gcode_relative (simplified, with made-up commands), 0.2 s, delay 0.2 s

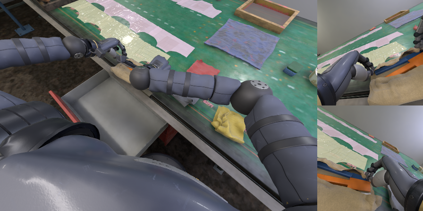R 501 192 892, 36 15 -92, 92 -24 32, 0, tips 15 42 123, 24 52 125, 6 55 124, -10 43 56, -22 42 51. L 516 377 896, 29 -26 -92, -94 10 -32, 0, tips 15 -43 123, 23 -52 125, 6 -52 124, -10 -44 56, -22 -42 50. Base. Head 22 62. Camera 109 25 1347, 43 18 -88, 38 -93 0

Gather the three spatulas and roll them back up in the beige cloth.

G4 P0
